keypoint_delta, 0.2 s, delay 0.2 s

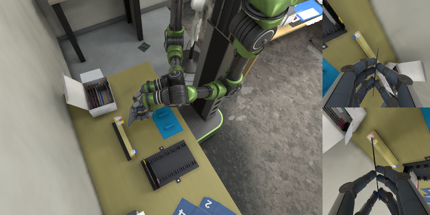R -115 932 484, -57 71 -40, 82 53 -23, 0, tips 0 -8 145, 12 6 146, -12 7 146. L -113 903 427, -57 80 -19, -81 -53 24, 0, tips 0 7 145, 12 -8 146, -12 -8 146. Base. Camera 1963, 0 89 46, 100 0 0

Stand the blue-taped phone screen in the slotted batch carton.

R500500500t500515493i500488494m500488494 L500500500492495502508505498t500507500i500493500m500493500 B500500500
